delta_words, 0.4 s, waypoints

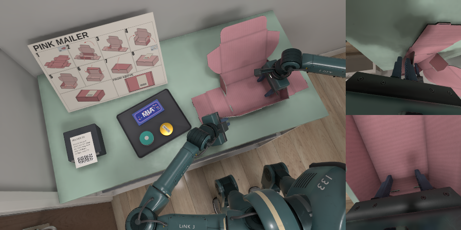R 376 943 418, -9 100 -3, -34 0 94, 60. L 203 922 261, 58 67 46, -33 -32 89, 10. Base. Camera 958, 0 95 30, 100 0 0

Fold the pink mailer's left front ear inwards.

R down 15 near 1 tipnear 1 open 1 L right 2 up 1 away 9 tipnear 1 tipright 1 open 14 B500500500
